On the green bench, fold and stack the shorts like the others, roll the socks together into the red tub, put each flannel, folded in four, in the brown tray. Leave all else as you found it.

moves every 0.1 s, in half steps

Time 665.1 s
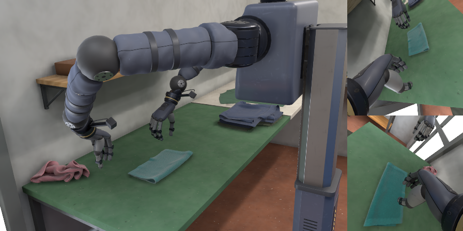C519 R485632567501600501429501430041t515518624i521575625m504575625r488576622l472578609e554538619 L437624498500600500477500403042t515482624i521425626m504424625r488424622l473422609e462529423

R475510457502490498500t500501500r500499500l500499500
R473512455502490498500m500499500
R472514453500490498500e462510469
R472518453500488498500e459514464
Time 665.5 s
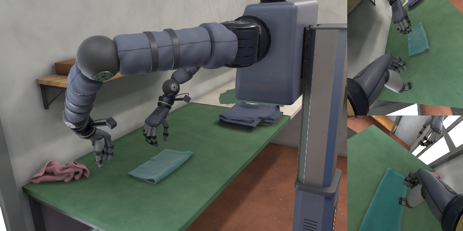C519 R479634557502600502434503425040t515519625i521574625m504575625r488575622l472577609e546541613 L437624498500600500477500403042t515482624i521425626m504424625r488424622l473422609e462529423

R470520452502488498500t500501500e463518463
R470522452502488500500e466524462
R470524452502490500500
R468526452502492498500
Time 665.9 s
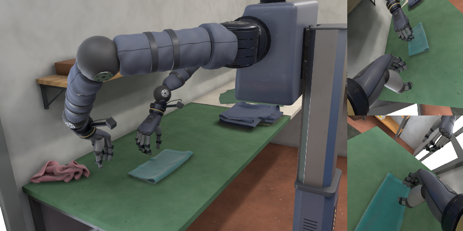C519 R473638547503600504441505419040t515520625i521574625m504574625r488575622l472577609e538548604 L437624498500600500477500403042t515482624i521425626m504424625r488424622l473422609e462529423

R468530450502494498500
R470534452
R473538457502498498500
R477540466502498498500
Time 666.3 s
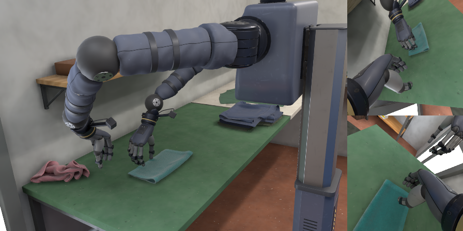C519 R466645537505600505444507418040t515520625i521574625m504574625r488575622l472577609e532555593 L437624498500600500477500403042t515482624i521425626m504424625r488424622l473422609e462529423

R483540476502498500500
R492540488502498500500e492518472
R497540495
R498542500
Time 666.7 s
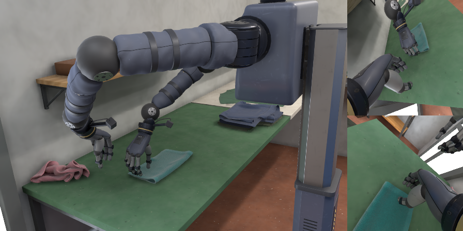C519 R464653534505600506445508417040t515520625i521574625m504574625r488575622l472577609e531562585 L437624498500600500477500403042t515482624i521425626m504424625r488424622l473422609e462529423

R500542500
R498526500
R498510500
hold
